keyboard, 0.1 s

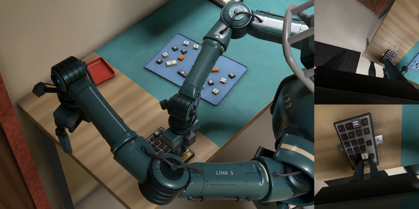R 46 1301 864, 0 100 0, 71 0 71, 17. L -202 1034 747, 0 100 0, 48 0 88, 110. Base. Camera 1340, -1 78 62, 100 2 0

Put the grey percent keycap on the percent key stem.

R> r1 z15
